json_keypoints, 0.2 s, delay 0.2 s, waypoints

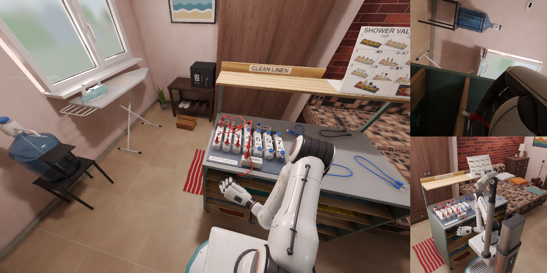R 494 138 725, 90 29 -33, -21 95 25, 0, tips 24 51 154, 27 80 156, 9 62 96, -14 57 86, -30 57 78. Base. Head 14 43. Camera 22 176 1541, 71 17 -69, 23 -97 0
{"arm": {"points": [385.9, 103.2, 764.5, 496.0, 128.2, 722.5, 491.8, 147.1, 727.5], "thumb": [24.4, 50.6, 153.7], "index": [26.5, 79.7, 155.8], "middle": [9.3, 61.6, 96.4], "ring": [-14.1, 57.0, 86.0], "little": [-29.7, 56.6, 77.6]}, "base": [0.0, 0.0, 0.000], "head": [0.236, 0.757]}

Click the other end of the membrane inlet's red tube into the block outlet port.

{"arm": {"points": [372.7, 91.1, 766.7, 482.8, 116.0, 724.7, 478.5, 135.1, 729.7], "thumb": [27.8, 74.7, 141.2], "index": [30.8, 57.6, 142.3], "middle": [9.3, 62.7, 90.7], "ring": [-14.4, 58.3, 81.8], "little": [-29.7, 57.7, 74.5]}, "base": [-0.2, 0.5, 0.000]}
